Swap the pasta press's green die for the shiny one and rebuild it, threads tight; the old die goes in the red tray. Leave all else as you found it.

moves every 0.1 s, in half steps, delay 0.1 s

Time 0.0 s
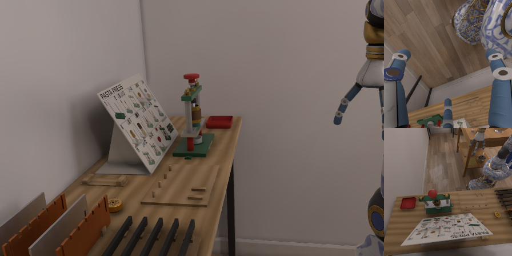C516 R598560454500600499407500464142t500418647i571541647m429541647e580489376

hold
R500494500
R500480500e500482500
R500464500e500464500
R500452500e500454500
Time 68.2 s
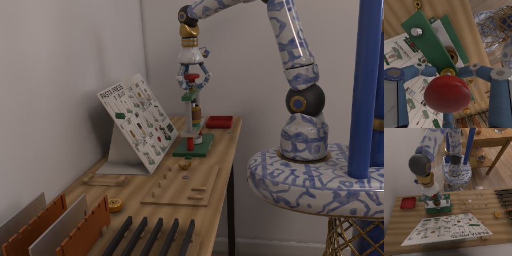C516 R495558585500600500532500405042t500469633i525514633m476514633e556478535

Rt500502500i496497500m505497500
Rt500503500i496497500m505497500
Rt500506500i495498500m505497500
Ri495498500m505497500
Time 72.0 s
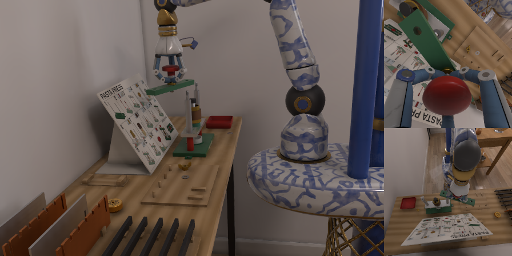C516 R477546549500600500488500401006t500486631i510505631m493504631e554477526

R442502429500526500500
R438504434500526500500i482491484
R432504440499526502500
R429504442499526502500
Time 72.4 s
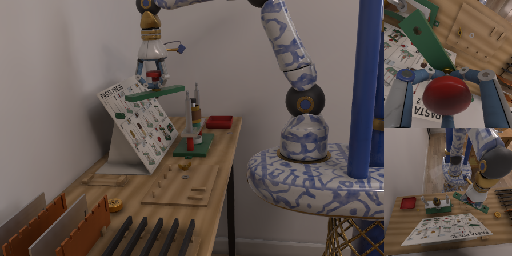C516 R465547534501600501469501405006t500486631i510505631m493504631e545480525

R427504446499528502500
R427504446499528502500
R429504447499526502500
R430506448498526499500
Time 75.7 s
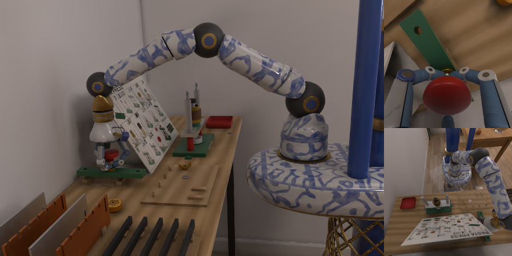C516 R430601511500600500405500468006t500486631i510506632m493504631e506512515

R500506500
hold
R500500500
hold
R500502500t500508495i485494488m515494489
Rt500503499i494498497m506498497
Rt500499500i500500501m500500501
Rt500498500i501501500m499501500
Rt500498500i502501500m498501500
Rt500497500i503502500m497502500
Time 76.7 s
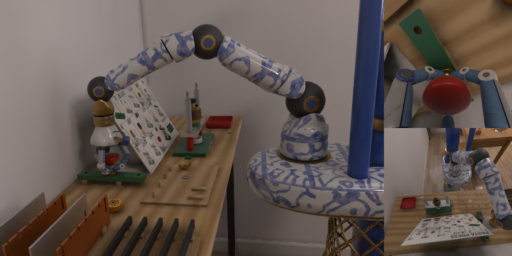C516 R430604511500600500405500468008t500485631i510506632m492505632e506513515

R502502501t500494500i506504500m493504500
Rt500486502i513507501m484509501
Rt500479504i520511501m477513501
Rt500479503i519511501m478513500
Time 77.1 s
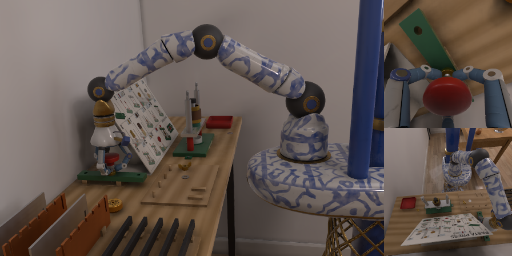C516 R430604511500600500405500468026t500476632i517510631m483510631e506512515

Rt500493500i509505501m491505501
Rt500503499i500500501m500500501
Rt500504501i499499502m502499503
R500494500i499499502
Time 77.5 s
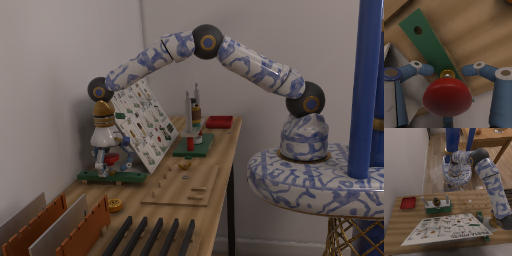C516 R430604511500600500405500468052t500466633i529517633m470517633e506513515

R500490500t500499502i502501503m499501503
R500488500t500498503i502501504m498501504
R500490500t500499502
R500490500t500496505i503502505m497502505
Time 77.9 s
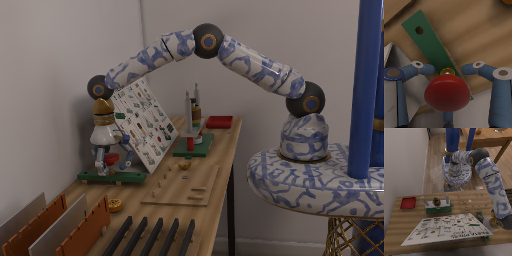C516 R430602511500600500405500468055t500465636i531518637m469518637e506512515

R500488500t500498502i501501502m499500502
R500488500t500494506i504502505m496502505
R500488500t500499501i501500501m499500501
R500490500t500495506i505503506m495503506
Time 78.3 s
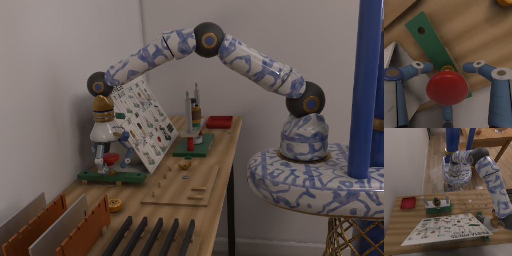C516 R430600511500600500405500468063t500461641i534520641m466520641e507511515

R500488500i503502505
R500472500t500496504
R500454500t500499500i499500500m501500500
R502442501t500501499
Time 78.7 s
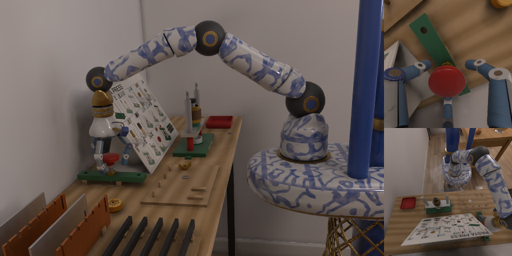C516 R430596511500600500405500468072t500456646i538522646m461522646e507510515

R500432500500498500500t500503497i497499497m503498497
R503416499500494500500t500504499i496497499m504497499
R506400501500490500500t500509498i489493497m511493497
R521400502500488500500t500502496i498498496m502499496
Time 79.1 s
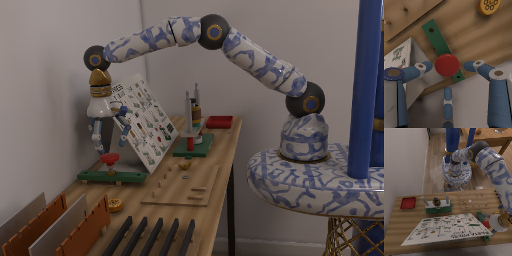C516 R431580510500600500406500466064t500460644i534520644m465520644e510506515

R540408505500488500500t500504499i495497498m506497498
R567426506501488498500t500497498i504503498m496503498
R587444507501488498500t500501496i500500495m500500495
R598458511501488498500t500502494
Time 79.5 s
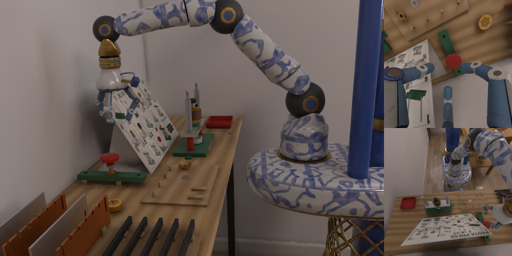C516 R441562512499600500409500457056t500463641i531518641m470518641e520496516

R603466518501488498500t500503495i498499495m502499495
R600470534499488497500t500502496i498499495m503499495
R591468555499488497500t500501498i497498496m504498496
R576470574501488498500t500501498i497498498
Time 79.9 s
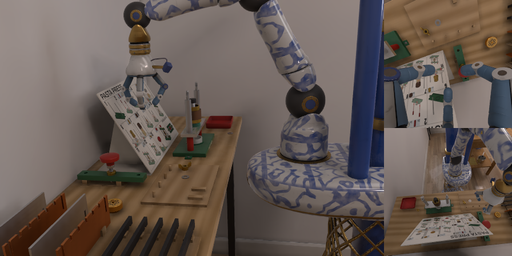C516 R462555517499600500414499450050t500466635i528516634m472517634e540482518

R564470585501488498500t500502498i496498499m503498499
R555472594501486498500t500504498
R550474598501486498500t500504499i496498500m504497500
R548480602501488498500t500504500i497498500
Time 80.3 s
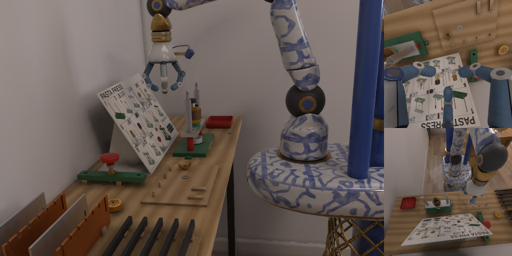C516 R475549535499600500419499441043t500469632i525514633m475515632e554477521

R545490603501488498500
R543502604501488498500t500503500
R541512603501488498500t500503499i497498499m502499499
R538524604503488499500t500506498i493496497m507496497
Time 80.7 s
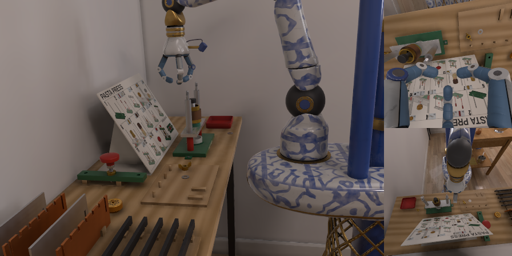C516 R485547556500600499425499434036t500473633i522513633m478513632e559476524

R537532603503488499500t500501500i499499500m501499500
R534536599503488499500t500500501i502501501m499501501
R531540591502488501500
R525540569502492501500
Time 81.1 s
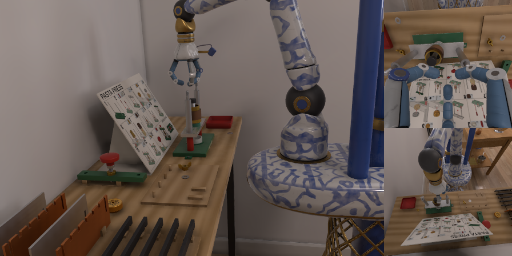C516 R493554577500600500431500428032t500475632i520511632m480511632e557477529

R516536547501494498500
R507522522
R501508507502500501500
hold
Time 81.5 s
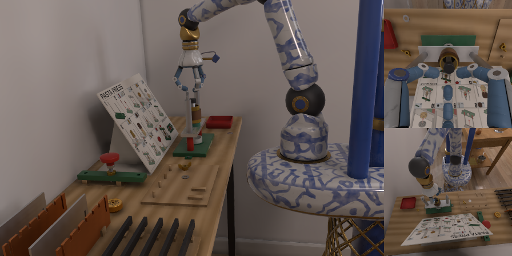C516 R496560586500600499434500425034t500475633i522512633m479512632e554479534

hold
hold
hold
R497518496
R497538494
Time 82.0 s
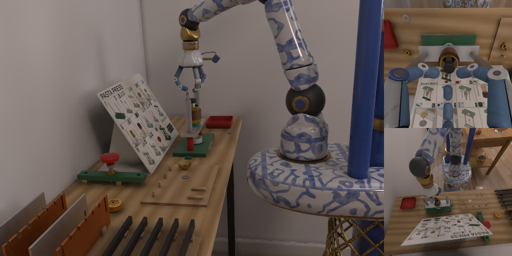C516 R496560586500600500433500425034t500475633i522512633m479512632e554478533

R496540495
R498532499
R500526500
R500522500
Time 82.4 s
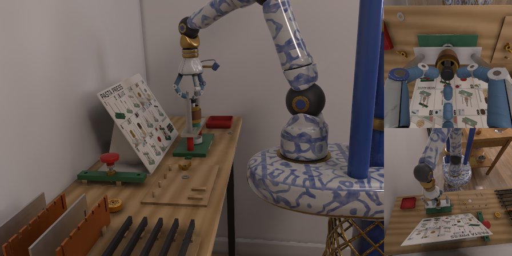C516 R495568585500600500433500425034t500475633i522512633m479512632e552479534

R500512500
hold
hold
Rt500503500i497499500m502499500
Rt500509500i493496500m507496500
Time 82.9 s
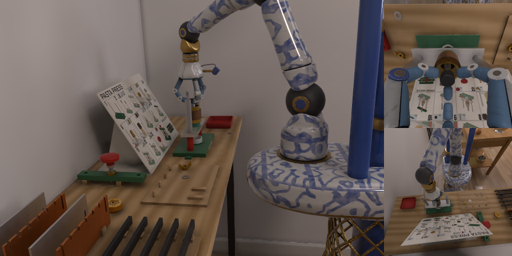C516 R495571585500600500433500425034t500475633i522512633m479512632e552479535

Rt500501499i499499499m501499499
Rt500502499i496498498m504498498
Rt500498500i497498500m500499500
Rt500499501m499500501
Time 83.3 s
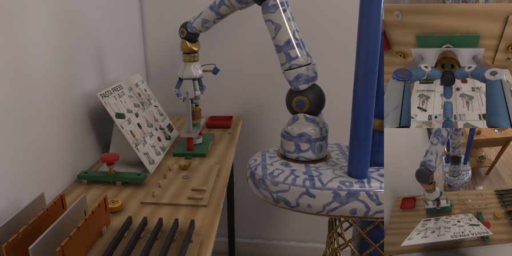C516 R495571585500600500433500425026t500478632i518510632m482510632e552479535

Ri499500501
Rt500502499i499500499m502499499
Rt500503498i498499498m504498498
hold
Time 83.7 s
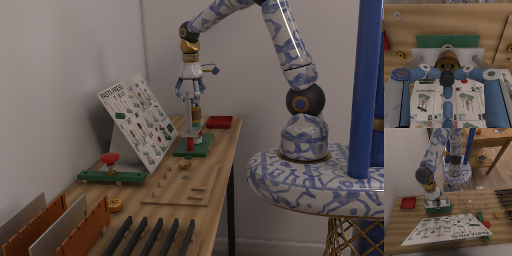C516 R495571585500600500433500425025t500478633i516509633m482510632e552479535

Rt500503499i497498498
Rm504498498
Rt500503499i496497498
Rt500503499m505497498
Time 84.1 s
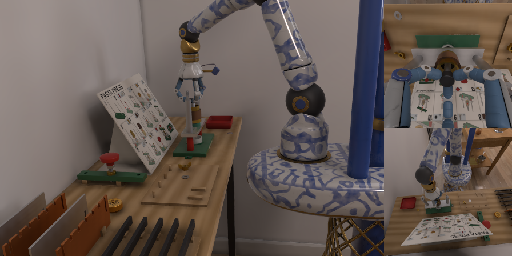C516 R495571585500600500433500425022t500480632i515509632m483510632e552479535

hold
R500498500t500504498i496498498
R500488500
R500476500i495498497
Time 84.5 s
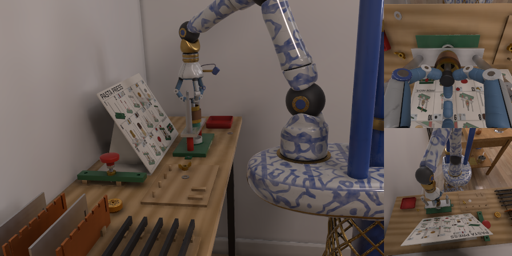C516 R495571585500600500433500425022t500480632i515509632m484509632e552479535

R504466500500504500500m505497497
R512462499500508500500i495497497
R531478501500518500500
R550500504500526500500
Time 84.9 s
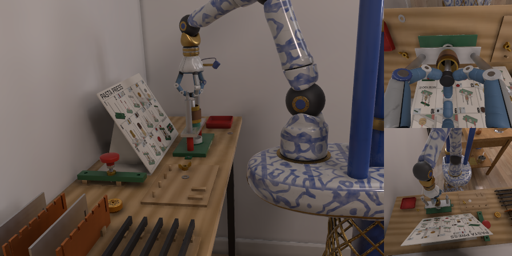C516 R496564585500600500431500427021t500480632i515509632m484509632e554478533

R567530506498532499500t500504498
R576554510498534499500
R577570522501534498500
R569574536501534498500t500505498i494497497m506496496
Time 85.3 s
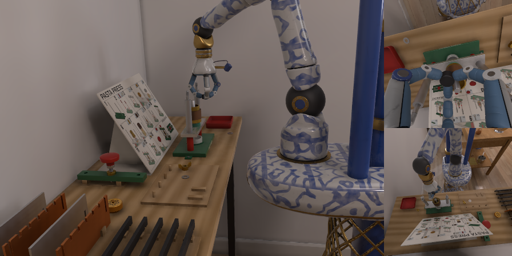C516 R509570586500600500417499444021t500480632i515509632m484509632e560477531

R559576551500534500500
R546576563500534500500
R537578567501532498500
R527582564503532499500
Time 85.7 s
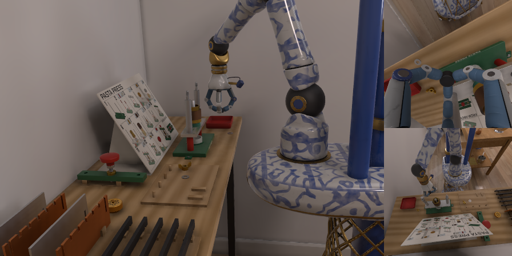C516 R522586596500600499406499466021t500480632i515509632m484509632e556479538

R519590550502532501500
R514592534502530501500
R506576519502520501500
R501556507502512501500
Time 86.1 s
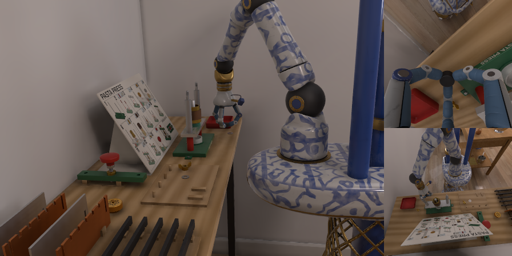C516 R526604606500600500401500489021t500480632i515509632m484509632e547486551

R500538500
R500526500
R500514500500500500500
hold
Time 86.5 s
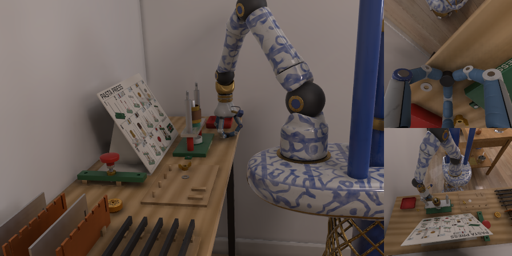C516 R527614607500600500400500494021t500480632i515509632m484509631e544491556

hold
Rt500502499i497498499m503498499
Rt500500501i499500500m501500500
Rt500499500i501500500m499500500
Rt500498500i501501500m499501500
Rt500497500i502501500m498501500
Rt500496500i503502500m498501500
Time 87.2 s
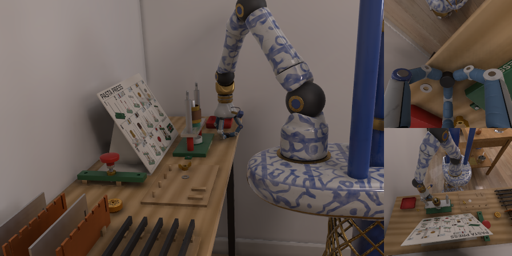C516 R527614607500600500400500494023t500479631i516510631m483510631e543491556

Rt500495501i504502501m497502500
Rt500495501i504502501m496502500
Ri504502501
Rm499500500
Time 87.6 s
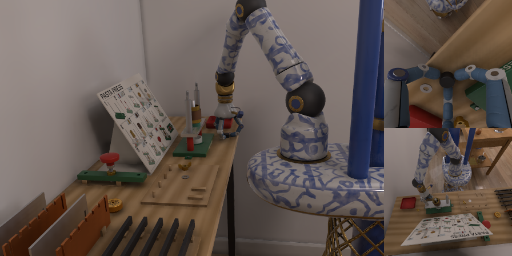C516 R527614607500600500400500494030t500475631i518511631m480512631e543491556

R499488497
R499466497t500498502
R500438500500494500500t500501501i501500501m500500501
R500416500500486500500
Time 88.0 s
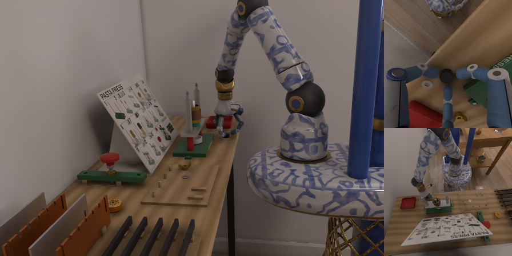C516 R526610607500600500400500494034t500473633i521512632m479512631e544489555

R500400500500478500500t500503499i500499500
R498390499500470500500t500504498i496498498m503498498
R494390490498466499500t500501500i499500500m501500500
R489396474498464499500t500502500i497498499m503498499
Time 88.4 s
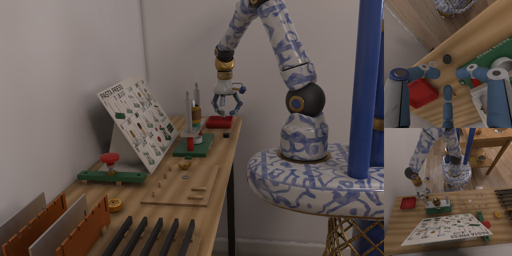C516 R526588607499600501403499476030t500477632i520511631m480511631e553482546

R479412453500464500500t500499501i500500501m499501501
R471434431500464500500t500502499i497498499m503499499
R453452421499464497500t500500501i500500501m500500501
R434462427498464499500t500502499i497498499m503498499
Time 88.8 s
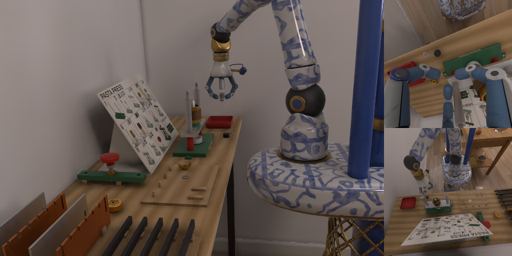C516 R522572596499600501412500452027t500477632i518510631m481511631e562477535

R416468445498464499500t500500501i500500501m500500501
R403468465498464499500i501501501m499500501
R407474483498470499500
R425480492499478502500
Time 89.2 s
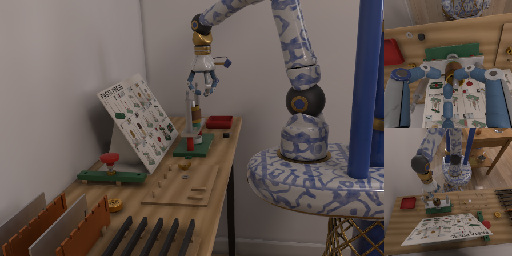C516 R504564586501600501428501431026t500478633i518510632m482510632e560477532

R452488497499486502500
hold
R496498500
hold
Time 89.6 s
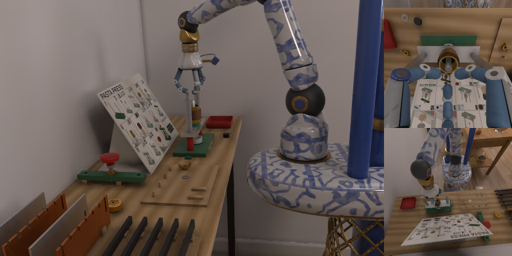C516 R495562585501600500434500425028t500478633i519511633m481511632e554479534

hold
R498520499
R498538499
R498540499
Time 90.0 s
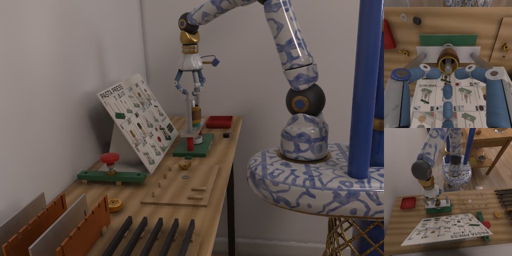C516 R495565585500600500434500425028t500478633i519511633m481511632e554479534

R501532498
R501526498
R500522500
R500514500
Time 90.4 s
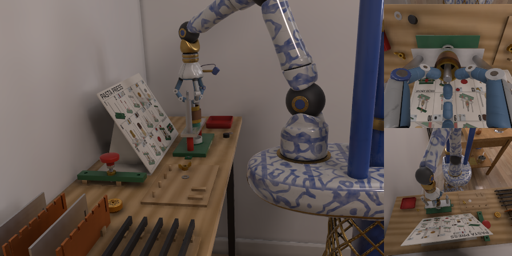C516 R495572585500600500434500425028t500478633i519511633m481511632e552480535

hold
R500500500
Rt500503500i498498500m502499500
Rt500505500i496497500m504498500
Rt500505500
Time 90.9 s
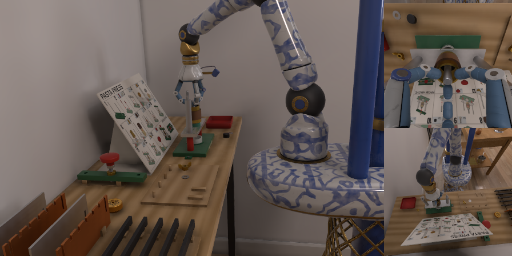C516 R495573585500600500434500425026t500479633i518510633m482510632e551480536

Rt500504500i496498500m504498500
Rt500504500i496498500m504498500
Rt500504500i496498500m504498500
Rt500504500i496498500m504498500
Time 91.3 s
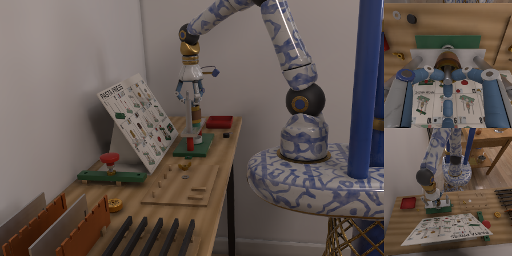C516 R495573585500600500434500425015t500484633i513508633m486508632e551480536

Rt500499500i500500499m504498500
Rt500502498i497498497m503498498
Rt500506495i492495493m507496494
Rt500508495i490494493m508495493
hold
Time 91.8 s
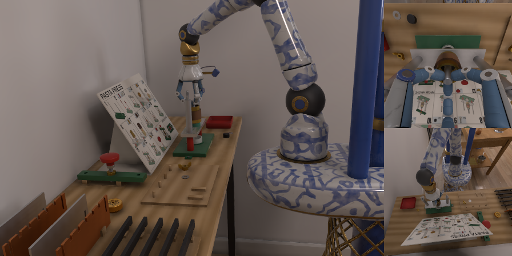C516 R495573585500600500434500425012t500485632i512507632m489506632e551480536

hold
R500478500
R500456500
R502446501
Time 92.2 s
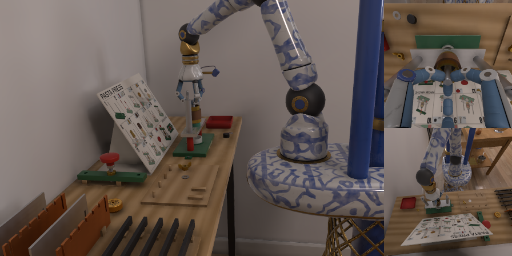C516 R495571585500600500434500425011t500486632i512507632m489506632e552480536

R502444501m508495494
R502446501t500508495i490494493m510495493
R508452502500504500500t500509494i488493492m511494492
R531468510500512500500m511494491
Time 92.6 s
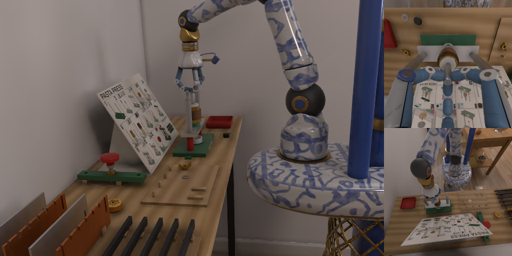C516 R495560585500600500434500425011t500486632i512507632m489506632e555478534

R554488517500520500500i488492491m511493491
R571506524500528500500
R577522525500534500500
R575538526500536500500
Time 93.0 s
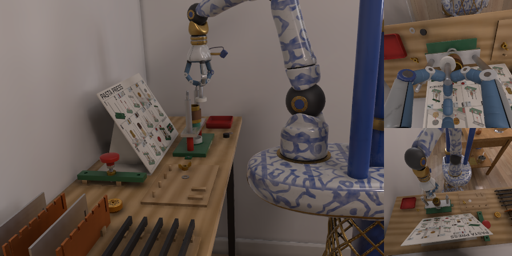C516 R505557588500600500424500435011t500486632i512507632m489506632e560477532

R566550521498538499500
R550566517498538499500
R535576511500536500500
R517584507501536498500
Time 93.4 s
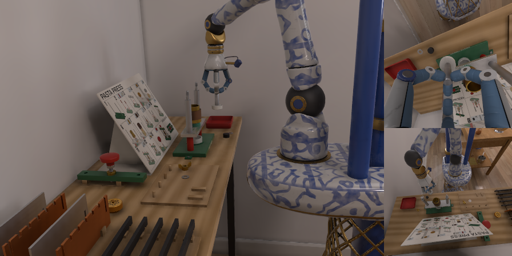C516 R519568592499600499409499458011t500486632i512507632m489506632e563476532

R505586503501536498500
R500588500500534500500
R503584499502532501500
R502568501502522501500
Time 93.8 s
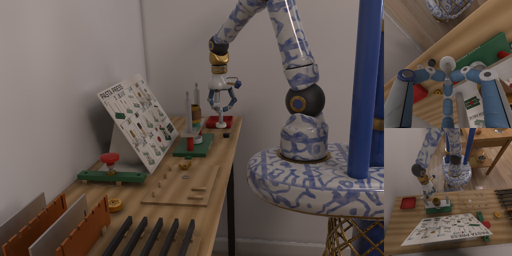C516 R521586593500600499402500483011t500486632i512507632m489506632e557478537

R500552500500512500500
R500536500e476510512
R500524500
R498512499502500501500
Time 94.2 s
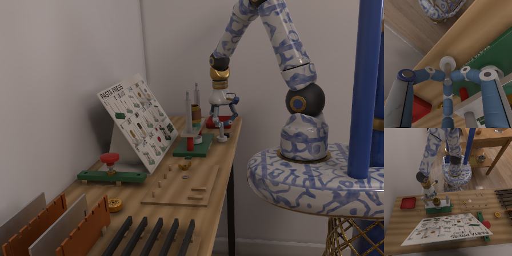C516 R521598593500600499400500494011t500486632i512507632m489506632e551481542

R501504498
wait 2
Rt500505497i494496496m506497496
Rt500501500i499500500m501500500
Rt500499500i501500500m499500500
Rt500498500i501501500m499501500
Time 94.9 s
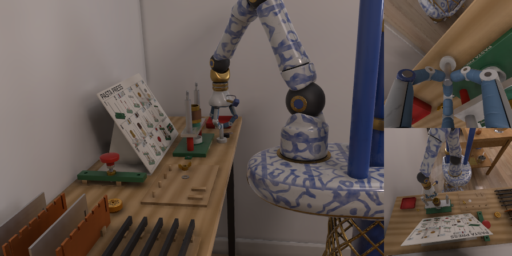C516 R521599593500600500400500494012t500486632i512507632m488507632e550482542

Rt500497500i502501500m498501500
R500502500t500497500i502501500m498501500
Rt500493500i506503500m494504500
Rt500495501i505503501
